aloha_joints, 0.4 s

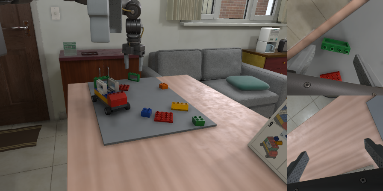R joints 147 2 -135 110 -33 41 -164, 457 -74 1162, 0 0 -100, 0 100 0, 110. L joints 103 70 -126 68 -69 13 -30, 444 674 911, 1 0 -100, 87 -49 0, 76. Torso joints 763. Base. Camera 510 -375 1184, -1 92 -38, 100 2 2
[1.799, 1.216, -2.192, 1.190, -1.212, 0.220, -0.519, 0.69, 2.564, 0.034, -2.362, 1.918, -0.568, 0.723, -2.861, 1.00, 0.763, 0.000, 0.000, 0.000]

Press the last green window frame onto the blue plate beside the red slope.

[1.716, 1.196, -2.186, 1.159, -1.139, 0.234, -0.508, 0.69, 2.563, 0.033, -2.362, 1.917, -0.569, 0.724, -2.861, 1.00, 0.764, 0.000, 0.000, 0.000]
